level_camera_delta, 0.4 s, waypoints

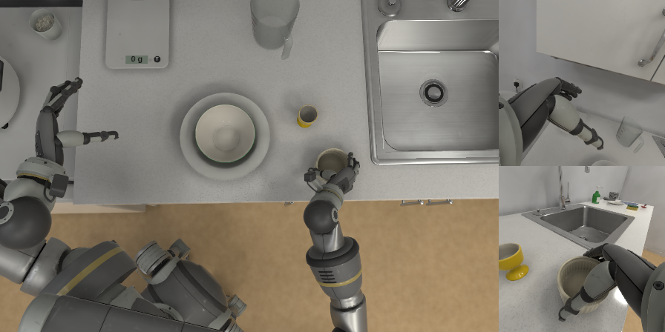R 220 1000 158, -18 82 55, 95 -2 33, 81, tips 13 -16 101, 18 94 102, 3 88 105, -10 87 102, -24 86 87. L -242 616 183, 63 54 56, 56 18 -81, 81, tips 13 10 103, 18 -89 104, 3 -89 105, -11 -90 102, -24 -88 86. Camera 1946, 1 99 15, 100 -1 0

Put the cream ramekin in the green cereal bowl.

R500501500500500500490t501541505i499478505m500489501r500494501l500497501 L500500500
